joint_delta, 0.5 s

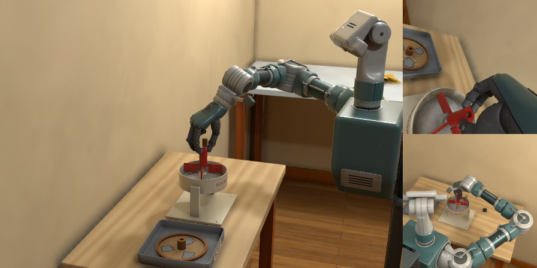R joints 98 31 -82 112 77 -67 33, 491 73 192, 7 -2 -100, 63 78 3, 16, tips 15 32 124, 23 63 124, 6 63 125, -10 43 56, -22 42 51. Torso joints 572. Base. Camera -152 1510 826, 39 -85 -35, -91 -41 0

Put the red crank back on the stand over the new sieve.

R477504488511470514508499t500499500i500501500m500501500r500499501l500500500 B500500500
